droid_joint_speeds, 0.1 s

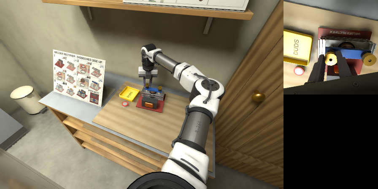R joints 15 95 -91 72 -85 90 -146, 819 230 958, 0 0 -100, 39 -92 0, 25. Torso joints 662. Base. Head 23 44. Camera 246 32 1457, 66 27 -70, 38 -92 0

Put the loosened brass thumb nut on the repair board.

[0.04, 0.18, 0.10, 0.07, 0.15, 0.14, 0.84, 1.00, 0.000, 0.000, 0.000, 0.00, 0.00, 0.00]
